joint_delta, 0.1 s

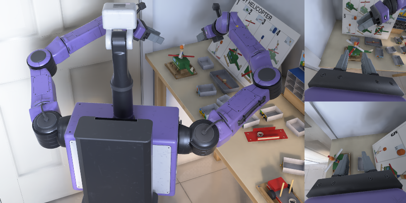R joints 121 51 70 78 99 60 -25, 689 -256 154, 63 40 -67, 54 -84 0, 40. L joints 105 24 94 75 102 57 -34, 621 -65 180, 32 -77 -55, -92 -38 0, 40. Torso joints 541. Base. Camera -968 -177 1074, 79 7 -61, 8 -100 0

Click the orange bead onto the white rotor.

done
